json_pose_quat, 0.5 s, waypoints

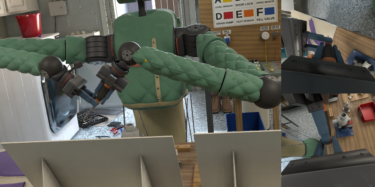R 552 -147 197, 0 71 -70, 100 0 0, 26. L 552 -132 210, 0 -66 -75, 0 75 -66, 30. Camera 1869 260 584, -95 -17 -27, -14 98 -12
{"right": {"position": [0.552, -0.147, 0.197], "rotation": [0.272, -0.652, -0.653, -0.273], "gripper": 0.026}, "left": {"position": [0.552, -0.132, 0.210], "rotation": [0.002, 0.002, 0.935, -0.354], "gripper": 0.030}}

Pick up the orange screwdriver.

{"right": {"position": [0.552, -0.146, 0.197], "gripper": 0.055}, "left": {"position": [0.551, -0.131, 0.211], "rotation": [0.002, 0.002, 0.935, -0.355], "gripper": 0.000}}
